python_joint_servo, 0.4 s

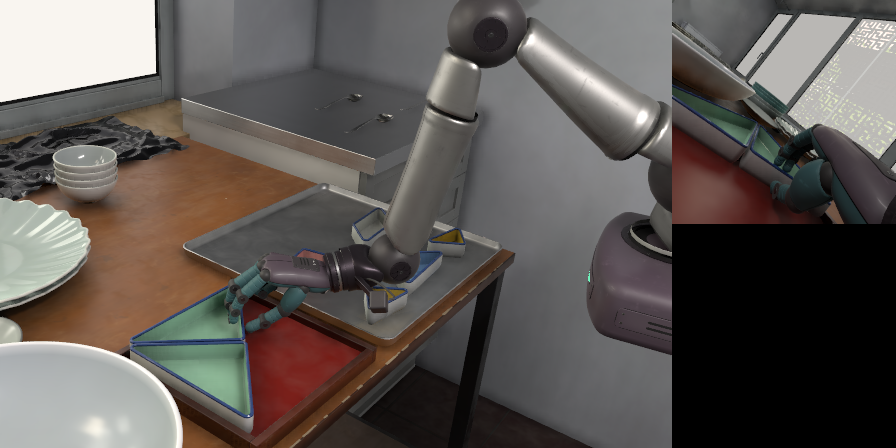R joints -19 62 0 105 -17 -64 3, 599 263 861, 52 35 -77, 64 44 63, 18, tips 15 30 124, 24 63 125, 7 63 125, -10 40 63, -22 39 57. Torso joints 712. Base. Camera 166 1031 1435, 33 -84 -42, -91 -40 8
arm.servo_j([-0.332, 1.081, 0.002, 1.837, -0.288, -1.117, 0.059])
arm.gripper.move(0.018)
arm.move_thumb(0.015, 0.030, 0.124)
arm.move_index(0.024, 0.063, 0.125)
arm.move_middle(0.007, 0.063, 0.125)
arm.move_ring(-0.010, 0.040, 0.063)
arm.move_little(-0.022, 0.039, 0.057)
torso.move(0.712)
base.move(0.000, 0.000, 0.000)

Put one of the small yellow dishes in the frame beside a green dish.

arm.servo_j([-0.316, 0.981, 0.002, 1.898, -0.309, -1.058, 0.094])
arm.move_thumb(0.015, 0.030, 0.125)
arm.move_index(0.024, 0.063, 0.126)
arm.move_ring(-0.010, 0.040, 0.066)
arm.move_little(-0.021, 0.039, 0.060)
